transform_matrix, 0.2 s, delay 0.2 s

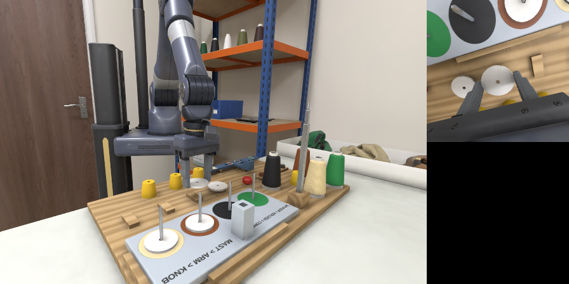R 177 -428 77, 0 0 -100, -83 -55 0, 57. Base. Camera 150 -935 284, 13 97 -21, 99 -13 2
matrix: 0.552 -0.834 -0.002 0.177 -0.834 -0.552 0.004 -0.428 -0.005 -0.001 -1.000 0.077; gripper: 0.057
base: 0.000 0.000 0.000

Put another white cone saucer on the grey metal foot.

matrix: 0.552 -0.834 -0.002 0.232 -0.834 -0.552 0.005 -0.494 -0.005 -0.001 -1.000 0.139; gripper: 0.051
